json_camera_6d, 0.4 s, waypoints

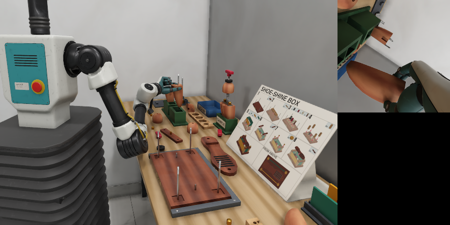R 44 -130 1402, 94 -8 33, -34 -35 87, 32, tips 15 22 124, 23 68 125, 6 70 125, -11 43 56, -22 42 51. Base. Camera 536, -1 -94 -33
{"arm": {"position": [0.044, -0.130, 1.402], "rotation": [-0.042, 0.933, 0.357, -0.337, -0.350, 0.874], "gripper": 0.032, "thumb": [0.015, 0.022, 0.124], "index": [0.023, 0.068, 0.125], "middle": [0.006, 0.070, 0.125], "ring": [-0.011, 0.043, 0.056], "little": [-0.022, 0.042, 0.051]}, "base": [0.000, 0.000, 0.000]}

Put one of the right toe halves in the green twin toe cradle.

{"arm": {"position": [0.045, -0.110, 1.413], "rotation": [-0.046, 0.943, 0.329, -0.341, -0.325, 0.882], "gripper": 0.016, "thumb": [0.017, 0.047, 0.117], "index": [0.022, 0.059, 0.123], "middle": [0.006, 0.058, 0.121], "ring": [-0.010, 0.043, 0.056], "little": [-0.021, 0.041, 0.051]}, "base": [0.000, 0.000, 0.000]}
